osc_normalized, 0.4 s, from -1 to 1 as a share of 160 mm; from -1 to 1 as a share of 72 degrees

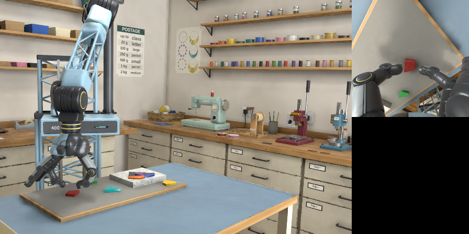R 706 -5 902, 0 0 -100, -37 -93 0, 35, tips 0 -30 158, 30 124 157, 0 28 160, -30 125 157. Camera 1848 -9 1254, -95 29 -11, 28 96 4

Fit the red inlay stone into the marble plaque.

[-0.001, 0.002, -0.102, 0.000, 0.000, 0.000, 0.54, 0.000, 0.000, 0.000, 0.000, 0.000, 0.000, 0.000, 0.000, 0.000, 0.000, 0.000, 0.000]
